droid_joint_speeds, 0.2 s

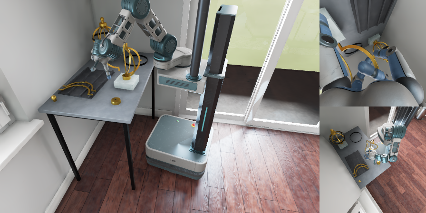R joints -65 3 32 115 73 36 61, 483 228 973, 52 -68 -52, 41 -33 85, 84, tips 0 -126 136, 16 0 157, 0 -23 99, -15 0 157. Torso joints 568. Base. Camera -201 1130 1457, 26 -74 -62, -94 -34 2

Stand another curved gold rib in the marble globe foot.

[-0.10, 0.07, 0.00, 0.15, -0.02, 0.02, 0.60, 0.48, 0.000, 0.000, 0.000, 0.000, 0.000, 0.000, 0.000, 0.000, 0.000, 0.000, 0.000, 0.000, 0.000, 0.000, 0.000, 0.00]
